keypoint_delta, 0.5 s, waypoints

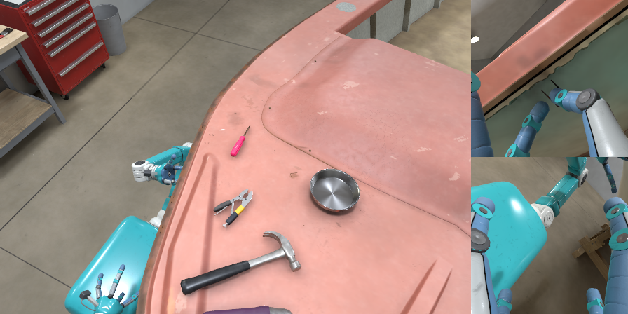R -369 1070 320, 16 35 92, 97 13 -21, 126, tips 0 -73 123, 72 0 123, 0 72 123, -72 0 123. L -179 957 662, 89 -32 -34, -38 -10 -92, 6, tips 0 9 123, 95 0 110, 0 -10 123, -91 0 113. Camera 2170, 0 79 62, 100 0 0

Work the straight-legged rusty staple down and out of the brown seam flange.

R500500500t500500500m500500500 L498513500503502504499501496t500499499i501500498m500500500r497500497
